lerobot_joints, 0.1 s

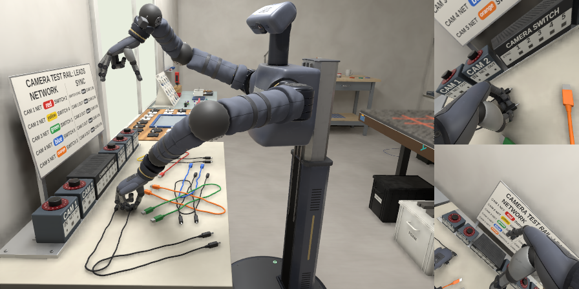R joints 110 12 -74 77 -109 98 -119, 589 4 424, 0 0 -100, 100 0 0, 96, tips 15 -12 123, 24 105 124, 6 106 125, -10 40 66, -21 39 60. L joints 91 36 -122 102 -141 46 -88, 570 133 13, 0 -7 -100, -100 8 0, 7, tips 16 -38 122, 24 -60 124, 6 -60 123, -10 -41 59, -21 -41 53. Torso joints 675. Base. Camera 441 1111 544, -15 -94 -31, -99 15 1
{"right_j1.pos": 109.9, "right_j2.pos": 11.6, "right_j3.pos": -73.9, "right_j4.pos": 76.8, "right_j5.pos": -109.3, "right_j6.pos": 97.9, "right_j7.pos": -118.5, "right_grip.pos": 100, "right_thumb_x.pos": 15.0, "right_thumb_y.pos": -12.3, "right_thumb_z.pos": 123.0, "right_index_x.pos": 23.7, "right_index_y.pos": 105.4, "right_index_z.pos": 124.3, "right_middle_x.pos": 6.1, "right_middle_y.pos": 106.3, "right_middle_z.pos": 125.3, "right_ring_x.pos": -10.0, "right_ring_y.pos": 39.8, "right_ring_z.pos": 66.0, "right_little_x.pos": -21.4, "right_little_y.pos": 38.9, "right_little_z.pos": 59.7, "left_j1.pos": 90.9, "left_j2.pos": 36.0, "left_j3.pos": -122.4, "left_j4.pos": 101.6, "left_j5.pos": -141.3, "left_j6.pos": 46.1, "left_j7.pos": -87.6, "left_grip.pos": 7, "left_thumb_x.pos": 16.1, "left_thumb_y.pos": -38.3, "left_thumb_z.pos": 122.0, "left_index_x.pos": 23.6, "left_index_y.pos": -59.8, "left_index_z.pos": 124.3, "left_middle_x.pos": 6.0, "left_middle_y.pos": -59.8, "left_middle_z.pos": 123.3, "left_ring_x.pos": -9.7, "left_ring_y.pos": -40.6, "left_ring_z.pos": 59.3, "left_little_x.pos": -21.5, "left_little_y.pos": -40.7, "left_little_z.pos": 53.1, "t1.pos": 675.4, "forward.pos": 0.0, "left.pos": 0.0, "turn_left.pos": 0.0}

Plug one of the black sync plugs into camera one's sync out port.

{"right_j1.pos": 109.9, "right_j2.pos": 11.6, "right_j3.pos": -73.9, "right_j4.pos": 76.8, "right_j5.pos": -109.3, "right_j6.pos": 97.9, "right_j7.pos": -118.5, "right_grip.pos": 100, "right_thumb_x.pos": 14.9, "right_thumb_y.pos": -12.0, "right_thumb_z.pos": 123.1, "right_index_x.pos": 23.7, "right_index_y.pos": 105.4, "right_index_z.pos": 124.3, "right_middle_x.pos": 5.4, "right_middle_y.pos": 106.3, "right_middle_z.pos": 125.3, "right_ring_x.pos": -10.1, "right_ring_y.pos": 39.9, "right_ring_z.pos": 66.7, "right_little_x.pos": -20.6, "right_little_y.pos": 39.1, "right_little_z.pos": 59.5, "left_j1.pos": 92.0, "left_j2.pos": 36.3, "left_j3.pos": -122.4, "left_j4.pos": 102.5, "left_j5.pos": -140.1, "left_j6.pos": 46.6, "left_j7.pos": -88.2, "left_grip.pos": 0, "left_thumb_x.pos": 19.4, "left_thumb_y.pos": -65.9, "left_thumb_z.pos": 107.4, "left_index_x.pos": 20.5, "left_index_y.pos": -42.3, "left_index_z.pos": 117.2, "left_middle_x.pos": 5.0, "left_middle_y.pos": -43.9, "left_middle_z.pos": 116.3, "left_ring_x.pos": -9.7, "left_ring_y.pos": -41.2, "left_ring_z.pos": 57.7, "left_little_x.pos": -21.3, "left_little_y.pos": -41.2, "left_little_z.pos": 52.3, "t1.pos": 675.4, "forward.pos": 0.0, "left.pos": 0.0, "turn_left.pos": 0.0}
